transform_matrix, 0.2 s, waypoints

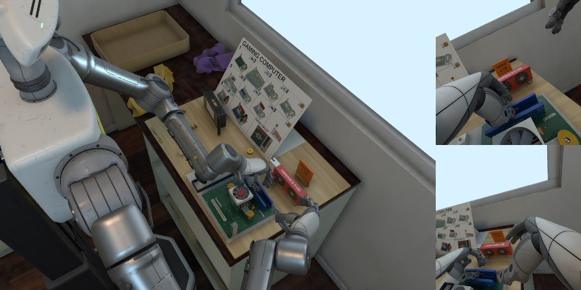R 529 -304 186, 13 75 -64, 99 -17 0, 69, tips 12 8 134, 26 94 136, 7 94 135, -11 43 71. L 545 -152 69, 5 -22 -97, -100 5 -6, 18, tips 17 -42 133, 23 -78 137, 5 -74 136, -11 -46 60. Base. Camera 81 -602 1133, 33 51 -79, 84 -54 0
right matrix: 0.112 0.985 0.131 0.529 0.634 -0.172 0.754 -0.304 0.765 -0.002 -0.644 0.186; gripper: 0.069; thumb: 0.012 0.008 0.134; index: 0.026 0.094 0.136; middle: 0.007 0.094 0.135; ring: -0.011 0.043 0.071
left matrix: -0.061 -0.997 0.050 0.545 -0.975 0.049 -0.218 -0.152 0.215 -0.062 -0.975 0.069; gripper: 0.018; thumb: 0.017 -0.042 0.133; index: 0.023 -0.078 0.137; middle: 0.005 -0.074 0.136; ring: -0.011 -0.046 0.060
base: 0.000 0.000 0.000

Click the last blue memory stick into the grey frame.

right matrix: 0.112 0.985 0.131 0.529 0.635 -0.172 0.753 -0.305 0.765 -0.002 -0.644 0.185; thumb: 0.011 0.008 0.134; index: 0.025 0.094 0.136; middle: 0.007 0.095 0.135
left matrix: -0.061 -0.997 0.050 0.545 -0.975 0.049 -0.218 -0.153 0.215 -0.062 -0.975 0.069; gripper: 0.035; index: 0.025 -0.100 0.137; middle: 0.005 -0.091 0.138
